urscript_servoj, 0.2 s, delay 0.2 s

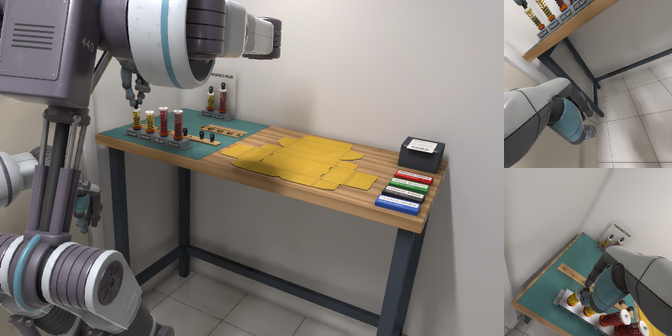R joints 107 11 -93 108 48 -102 110, 630 169 981, 0 0 -100, 96 -26 0, 6, tips 22 39 153, 24 75 154, 9 55 81. L joints -22 25 -17 140 -16 -58 36, 274 169 688, 0 0 -100, -100 0 0, 20, tips 22 -38 153, 30 -78 154, 6 -78 154. Torso joints 474. Base. Camera -753 -479 1333, 92 16 -36, 19 -98 6
servoj([1.8698, 0.1836, -1.6203, 1.8847, 0.8356, -1.7805, 1.9164]) # right
rq_move(242) # right
set_thumb([0.022, 0.039, 0.153]) # right
set_index([0.024, 0.075, 0.154]) # right
set_middle([0.009, 0.055, 0.081]) # right
servoj([-0.3852, 0.4412, -0.2942, 2.4507, -0.2855, -1.0161, 0.6268]) # left
rq_move(213) # left
set_thumb([0.022, -0.038, 0.153]) # left
set_index([0.030, -0.078, 0.154]) # left
set_middle([0.006, -0.078, 0.154]) # left
set_torso([0.474])
set_base([0.000, 0.000, 0.0000])

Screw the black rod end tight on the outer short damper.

servoj([1.8857, 0.2195, -1.6377, 1.9167, 0.8198, -1.6777, 1.8031]) # right
rq_move(233) # right
set_thumb([0.021, 0.037, 0.153]) # right
set_index([0.023, 0.080, 0.155]) # right
set_middle([0.009, 0.055, 0.090]) # right
servoj([-0.3852, 0.4396, -0.2960, 2.4502, -0.2880, -1.0168, 0.6263]) # left
rq_move(212) # left
set_index([0.030, -0.078, 0.155]) # left
set_middle([0.006, -0.079, 0.154]) # left
set_base([0.000, 0.000, -0.0001])
